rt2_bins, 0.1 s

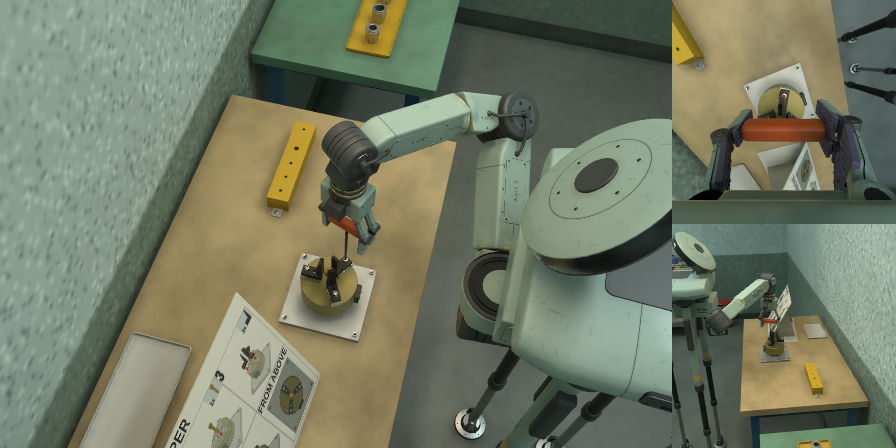R 519 -75 215, -1 -1 -100, -94 33 0, 78. Base. Camera 349 616 1351, 14 -52 -84, -96 -29 1

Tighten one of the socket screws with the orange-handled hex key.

0 128 128 128 128 128 126 110 128 128 128
